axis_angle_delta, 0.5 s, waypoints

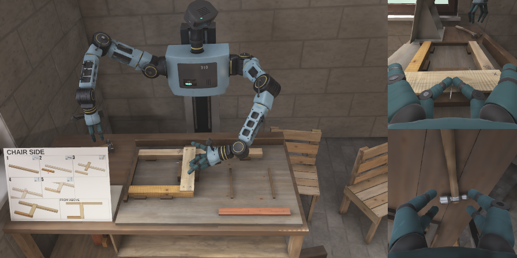R 385 -483 105, 1 0 -100, -93 -37 -1, 55, tips 19 -36 131, 19 36 131, -19 36 131, -19 -36 131. L 559 -18 94, -2 -95 -31, -100 2 0, 112, tips 19 91 116, 19 -91 117, -19 -7 130, -19 7 130. Base. Camera 1602 116 1083, -79 -8 -61, -6 100 -6

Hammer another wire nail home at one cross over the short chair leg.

right position: 0.0 0.0 0.0; gripper: 5.5; thumb: 0.0 0.0 0.0; index: 0.0 0.1 0.0; middle: 0.0 0.0 0.0; ring: 0.0 0.0 0.0
left position: 0.0 0.0 -0.8; thumb: 0.0 0.0 0.0; index: 0.0 0.1 0.0; middle: 0.0 0.2 -0.1; ring: 0.0 -0.3 -0.1
base: 0.0 0.0 0.0
